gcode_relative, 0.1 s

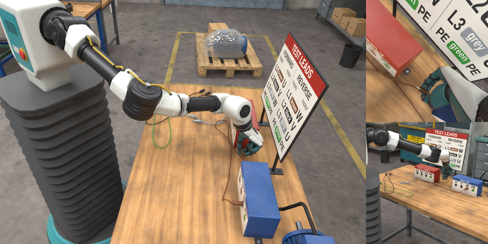R 328 -698 68, -16 14 -98, 73 -65 -22, 9, tips 15 34 124, 23 58 126, 6 58 125, -10 42 56, -22 42 51. Base. Camera -398 -1013 780, 60 52 -61, 66 -75 2

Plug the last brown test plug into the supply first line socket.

G91 G1 X-2.1 Y2.6 Z1.6 A-0.2 B0.1 C-7.2 S0.0
